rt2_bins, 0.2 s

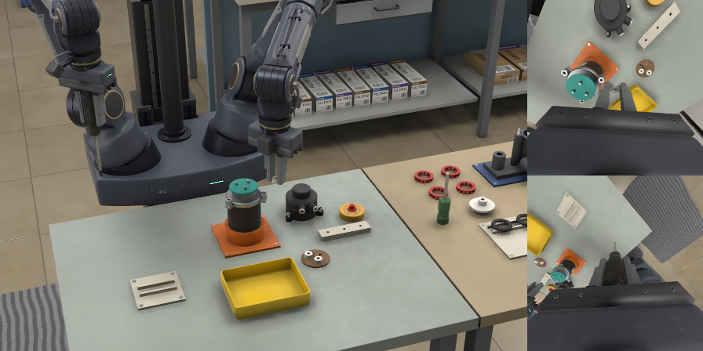R 338 -233 326, 0 0 -100, -67 -74 0, 29. L 453 130 176, 0 1 -100, 80 60 0, 17. Base. Camera 1968 -352 1146, -82 24 -52, 30 95 -2

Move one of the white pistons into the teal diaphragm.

0 128 128 128 128 128 128 212 105 107 127 127 129 126 227 128 128 128
